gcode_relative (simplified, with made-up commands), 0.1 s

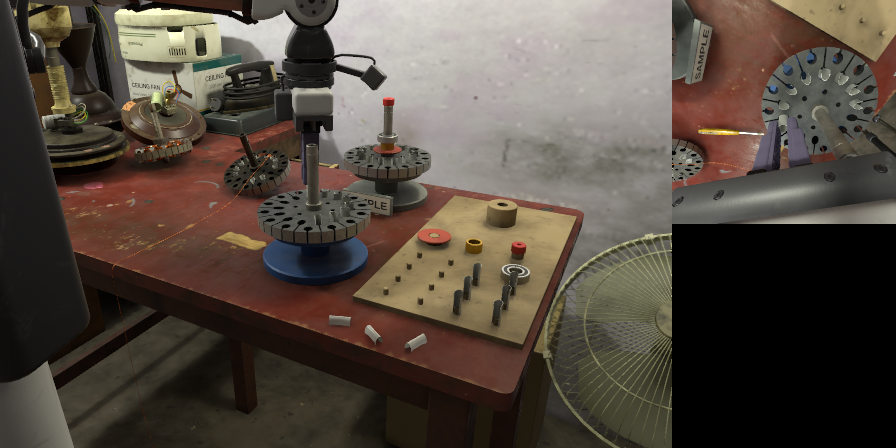R 684 -69 111, -1 3 -100, -90 -44 -1, 10. Base. Camera 9 -319 354, 87 28 -41, 30 -95 -1

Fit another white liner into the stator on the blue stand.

G91 G1 X0.0 Y0.0 Z-1.4 A0.0 B0.0 C0.0 S8.2
